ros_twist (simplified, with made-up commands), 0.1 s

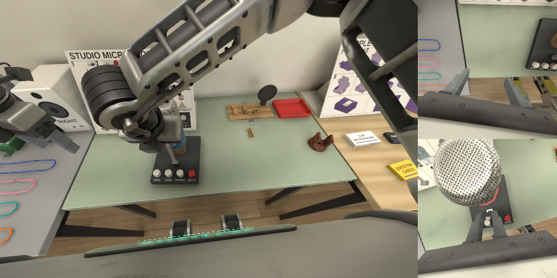R 331 83 164, 33 -3 -94, -11 -99 0, 20. L 330 340 191, 0 0 -100, -26 -97 0, 76. Base. Head -6 55. Camera 112 -8 475, 57 -6 -82, -10 -99 0

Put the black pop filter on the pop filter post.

right_twist: {linear: {x: 0.010, y: -0.011, z: 0.219}, angular: {x: 0.00, y: 0.00, z: 0.00}}
right_gripper: {position: 0.020}
left_twist: {linear: {x: 0.000, y: 0.000, z: 0.000}, angular: {x: 0.00, y: 0.00, z: 0.00}}
left_gripper: {position: 0.076}
cmd_vel: {linear: {x: 0.000, y: 0.000}, angular: {z: 0.00}}
head: {pan: 0.00, tilt: 0.00}
